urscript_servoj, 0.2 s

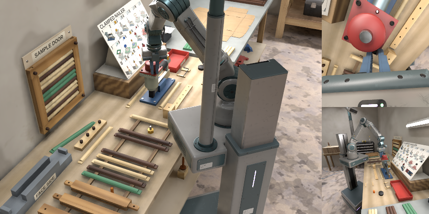R joints -71 33 -56 119 38 48 2, 442 190 192, 0 0 -100, -16 -99 0, 12. Torso joints 532. Base. Camera -1114 654 1179, 77 -24 -59, -31 -95 -1
servoj([-1.2432, 0.5769, -0.9756, 2.0759, 0.6568, 0.8323, 0.0312])
rq_move(227)
set_torso([0.532])
set_base([0.000, 0.000, 0.0000])

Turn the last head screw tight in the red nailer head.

servoj([-1.1537, 0.5212, -0.8564, 2.0798, 0.5613, 0.7859, -0.3973])
rq_move(228)
